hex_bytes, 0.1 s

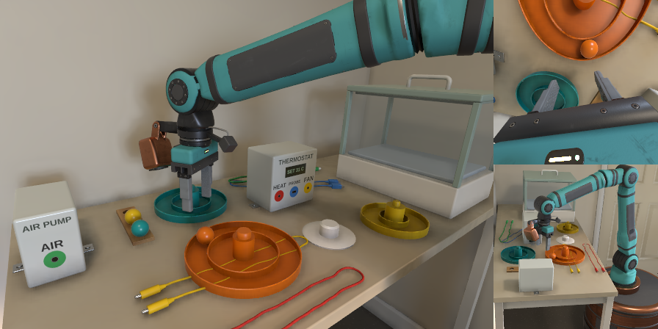R -99 267 586, 0 100 0, -37 0 -93, 68. Camera 349, 1 31 95, 100 -3 0

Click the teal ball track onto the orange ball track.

7707297BB7FE7F578B612
